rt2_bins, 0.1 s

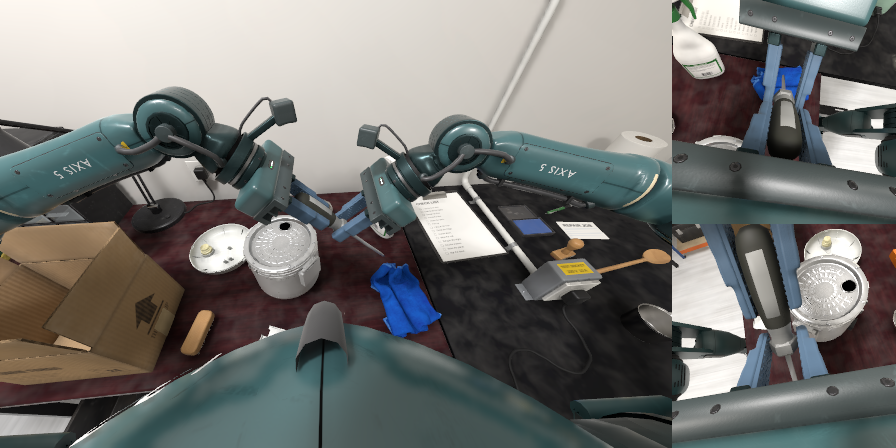R 366 -22 291, -1 71 -71, 100 1 -1, 28. L 365 11 325, 2 -70 -72, -100 -1 -2, 28. Base. Head -2 47. Camera 109 -3 578, 68 -3 -74, -4 -100 0

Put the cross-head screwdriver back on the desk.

0 128 128 128 128 128 128 254 128 128 128 128 128 128 149 128 128 128 128 128
